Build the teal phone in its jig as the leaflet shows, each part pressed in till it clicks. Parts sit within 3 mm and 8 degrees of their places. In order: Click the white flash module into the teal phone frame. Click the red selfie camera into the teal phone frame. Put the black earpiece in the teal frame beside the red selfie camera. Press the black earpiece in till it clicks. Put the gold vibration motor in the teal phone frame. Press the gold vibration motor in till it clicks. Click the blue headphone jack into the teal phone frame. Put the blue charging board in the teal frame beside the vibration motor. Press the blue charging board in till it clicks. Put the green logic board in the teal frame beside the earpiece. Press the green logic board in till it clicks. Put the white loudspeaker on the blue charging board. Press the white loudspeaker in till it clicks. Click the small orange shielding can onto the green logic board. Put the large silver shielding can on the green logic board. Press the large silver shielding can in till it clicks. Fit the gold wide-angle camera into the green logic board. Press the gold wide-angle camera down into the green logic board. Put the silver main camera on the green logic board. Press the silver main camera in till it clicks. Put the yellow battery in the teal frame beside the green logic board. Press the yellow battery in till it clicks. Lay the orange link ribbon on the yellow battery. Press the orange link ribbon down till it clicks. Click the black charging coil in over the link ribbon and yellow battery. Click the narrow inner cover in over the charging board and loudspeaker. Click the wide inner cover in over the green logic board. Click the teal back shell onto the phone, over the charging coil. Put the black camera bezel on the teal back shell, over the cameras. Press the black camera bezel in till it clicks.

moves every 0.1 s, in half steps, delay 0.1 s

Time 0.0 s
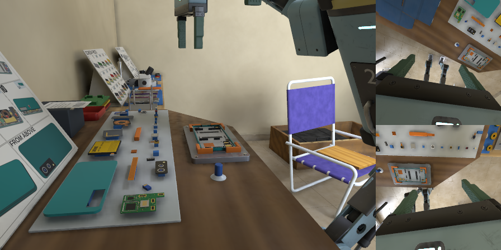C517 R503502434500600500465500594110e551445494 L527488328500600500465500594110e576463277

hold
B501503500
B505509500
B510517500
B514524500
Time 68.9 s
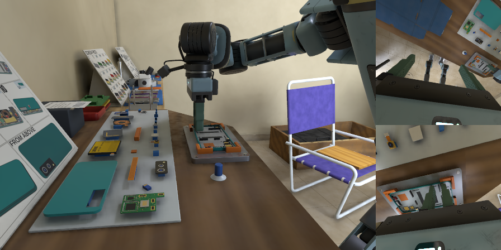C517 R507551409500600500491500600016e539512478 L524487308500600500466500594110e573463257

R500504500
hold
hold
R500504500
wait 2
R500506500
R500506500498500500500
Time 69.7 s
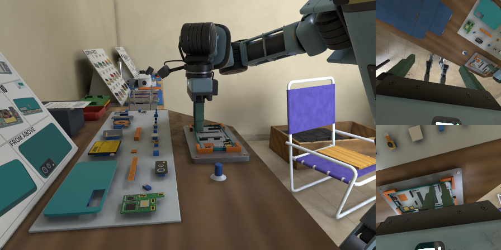C517 R507552409500600500491500600016e539512478 L524487308500600500466500594110e573463257

hold
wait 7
R500500500
R500494500
R500480498
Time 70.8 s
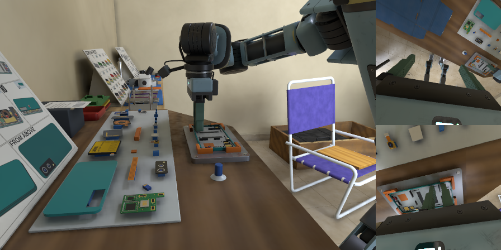C517 R508552409500600500491500600016e539512478 L524488308500600500466500594110e573463257

R497468492500498500504
R492466479500494500500e476490480
R487472465500490500500e467486471
R479486446500484500500e456488452
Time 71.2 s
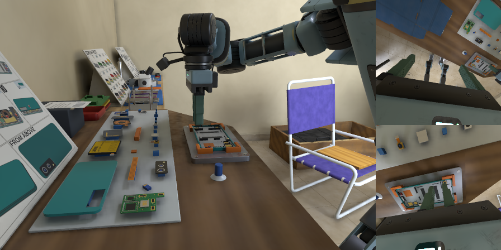C517 R507546407500600500488500599020e536511476 L524487308500600500466500594110e573463257

R474498430500480500500e451488440
R471502422500478500500e450488434
R471504422500478500500e454488432
R471504422500478500500e460490433
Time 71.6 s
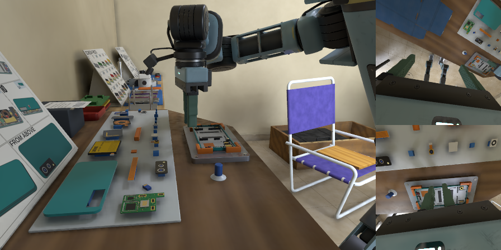C517 R501544393500600500475500597020e526508464 L524488308500600500466500594110e573463257

R471502422500476500500e466494431
R471502422500476502500e470498426
R473502422500478502500e474498424
R471502422498478500500
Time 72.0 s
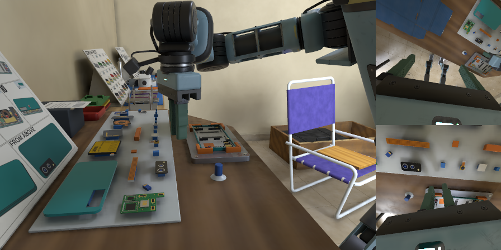C517 R495545376500600500458500591020e518506447 L524488308500600500466500594110e573463257

R471502422498478500500
R471504422500478502500
R472506424500478502500
R474510434498480500500
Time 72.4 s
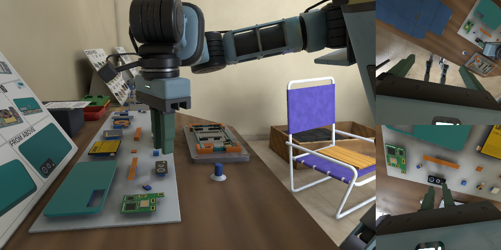C517 R490545360500600500445500583020e513506430 L524487308500600500466500594110e573463257

R480514448498484500500
R487520465500490502500
R492524481500494502500
R495522492
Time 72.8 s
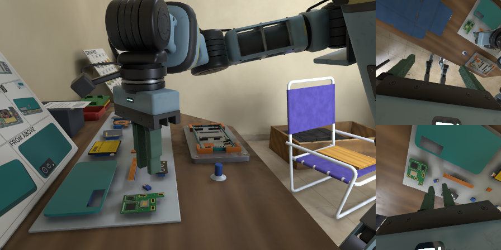C517 R484549346500600500433500574020e513505417 L524488308500600500466500594110e573463257

R500516498
R500508500
hold
hold
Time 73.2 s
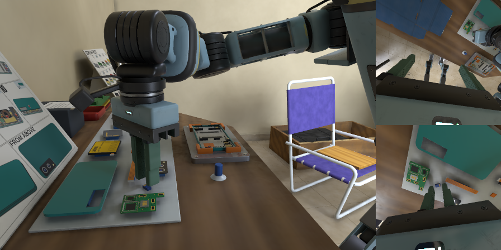C517 R484552345500600500432500574020e513507416 L524488308500600500466500594110e573463257

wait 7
R502502500
R502504500
R500506500
R500506500
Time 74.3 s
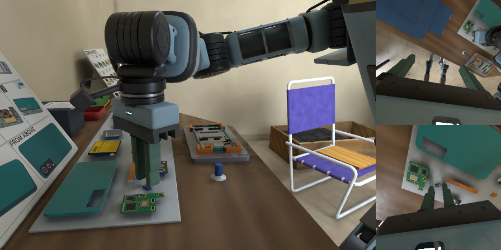C517 R484553345500600500433500574020e513507416 L524488308500600500466500594110e573463257

R502506500
R502506500
R502506500
R500506500
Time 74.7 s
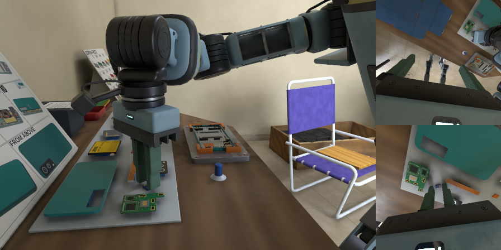C517 R484554345500600500433500574020e514508416 L524488308500600500466500594110e573463257

R500504500
R500504500
hold
hold
